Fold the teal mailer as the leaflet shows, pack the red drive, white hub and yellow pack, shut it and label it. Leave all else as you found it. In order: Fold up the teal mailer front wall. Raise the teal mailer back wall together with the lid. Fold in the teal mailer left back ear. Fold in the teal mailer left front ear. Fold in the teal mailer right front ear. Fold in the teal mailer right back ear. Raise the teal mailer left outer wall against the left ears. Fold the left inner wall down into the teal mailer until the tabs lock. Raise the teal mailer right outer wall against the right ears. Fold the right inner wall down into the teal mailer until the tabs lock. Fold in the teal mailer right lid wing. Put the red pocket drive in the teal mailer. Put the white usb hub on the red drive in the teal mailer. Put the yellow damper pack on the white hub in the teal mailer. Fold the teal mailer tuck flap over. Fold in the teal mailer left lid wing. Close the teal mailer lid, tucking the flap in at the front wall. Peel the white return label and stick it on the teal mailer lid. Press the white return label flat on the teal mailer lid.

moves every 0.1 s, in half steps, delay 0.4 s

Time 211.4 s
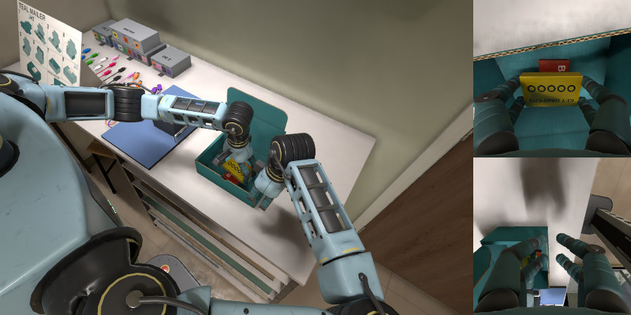C552 R523648333486598510444500417012t519486631i519514631m481514631r481486631e542595252 L508665367504600505429499570083t519548631i519449631m481449631r481549632e430614381

Li500494500m500493500r500507500
Lt500505500i500498500m500497500
hold
Lt500499500
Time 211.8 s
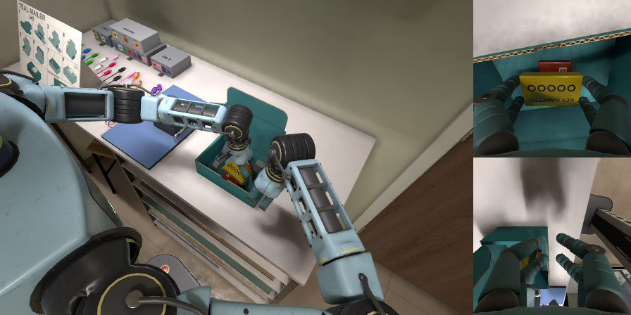C552 R523648333486598510444500417012t519486631i519514631m481514631r481486631e542595252 L508667367505600505429500570091t519552631i519445631m481446631r481553631e430615381

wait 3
L496498501
hold
hold
L496498501
hold
hold
